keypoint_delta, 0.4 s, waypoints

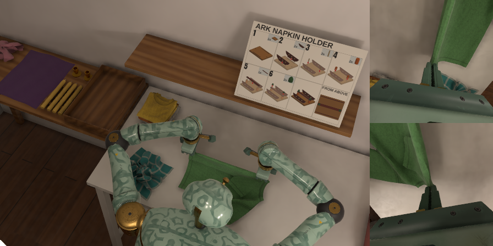R 327 1536 949, 7 99 14, 38 -15 91, 4. L 40 1534 1069, 6 99 14, -38 15 -91, 3. Base. Camera 1648, 0 78 62, 100 -1 0

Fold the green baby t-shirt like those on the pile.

R518532542493500484490505476 L517532543495501482492505474 B500500500
